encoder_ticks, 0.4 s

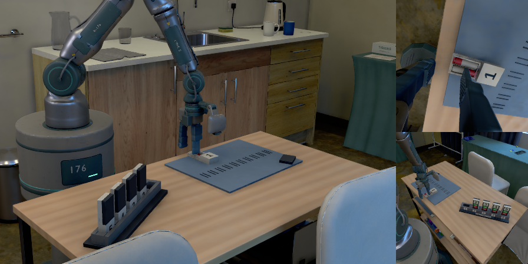R joints -56 33 123 -4 22 139, 290 369 36, 4 2 -100, 98 18 4, 55. Torso joints 125. Base. Camera 1773 -577 697, -80 51 -32, 53 84 2
1415,2422,3449,2006,2296,3627,55,125,0,0,2048

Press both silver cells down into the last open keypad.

1414,2411,3443,2007,2325,3621,55,124,0,0,2048
